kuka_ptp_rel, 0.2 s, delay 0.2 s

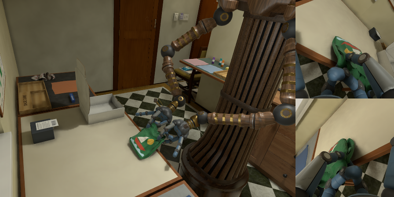R joints 39 54 -132 90 -34 -61 -66, 714 -70 831, 90 15 -40, -39 -9 -91, 3, tips 0 -14 180, 146 0 157, -1 9 177, 26 0 113. L joints 55 37 -122 90 -43 -48 -87, 713 59 831, 90 -15 -40, 39 -10 92, 4, tips 0 13 180, 146 0 157, 0 -10 178, 26 0 113. Torso joints 504. Base. Camera 1299 762 1568, -49 -74 -47, -86 51 9

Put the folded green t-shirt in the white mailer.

R: PTP_REL {A1 0.12, A2 1.95, A3 1.04, A4 2.00, A5 3.63, A6 0.54, A7 -1.83}
R: GRIP(0.0)
L: PTP_REL {A1 -0.88, A2 1.80, A3 1.45, A4 1.96, A5 5.17, A6 -0.73, A7 -2.69}
L: GRIP(0.0)
